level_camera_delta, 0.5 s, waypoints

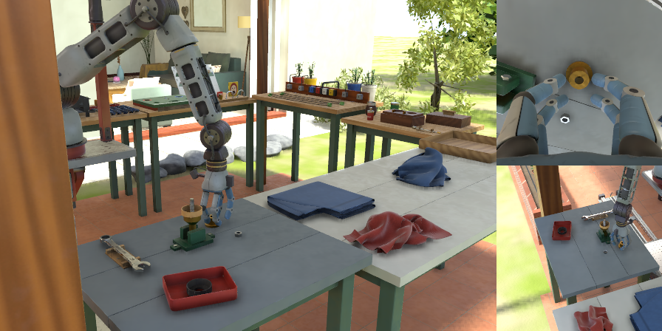R -89 559 1327, 0 100 0, 43 0 90, 38, tips 19 -27 147, 18 27 146, -18 27 146, -18 -26 146. Camera 590, 0 29 96, 100 0 0

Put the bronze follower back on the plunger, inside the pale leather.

R500500500500500500472t499507500i500495501m500488500r500511500
